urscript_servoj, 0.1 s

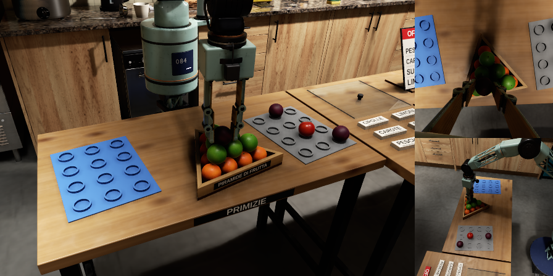R joints 20 55 70 0 55 0, 938 -333 137, 0 0 -100, 34 94 0, 52. Torso joints 149. Base. Camera 1545 -789 591, -70 47 -53, 55 84 2
servoj([0.3512, 0.9614, 1.2296, -0.0007, 0.9525, 0.0007])
rq_move(180)
set_torso([0.149])
set_base([0.000, 0.000, 0.0000])

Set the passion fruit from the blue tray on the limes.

servoj([0.3512, 0.9616, 1.2312, -0.0008, 0.9501, 0.0007])
rq_move(164)
